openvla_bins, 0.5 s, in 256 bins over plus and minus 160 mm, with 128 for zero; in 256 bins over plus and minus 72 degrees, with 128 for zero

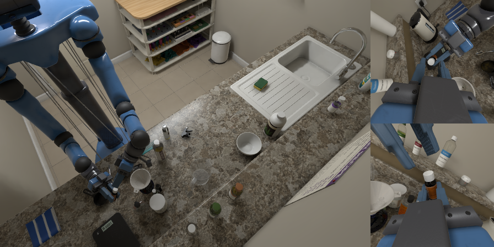R -317 326 920, 76 57 -30, -51 25 -82, 23. L -295 250 890, -50 83 23, -11 -33 94, 34. Base. Camera 1215, -4 -52 -86

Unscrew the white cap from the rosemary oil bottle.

128 128 128 128 128 128 46 133 127 120 131 174 129 93 128 128 128
